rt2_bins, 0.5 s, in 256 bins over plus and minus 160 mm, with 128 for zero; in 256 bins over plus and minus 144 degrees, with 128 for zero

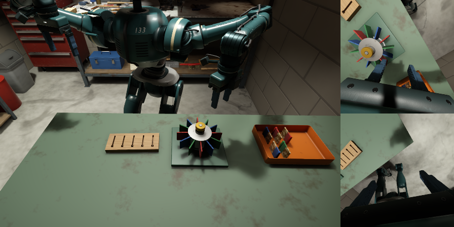R 344 -157 309, 0 0 -100, 0 -100 0, 110. L 257 459 187, 0 0 -100, -89 46 0, 56. Base. Camera 801 503 598, -67 -30 -67, -41 91 0

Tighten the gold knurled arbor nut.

0 128 128 128 128 128 128 0 82 149 128 128 128 132 126 128 128 128
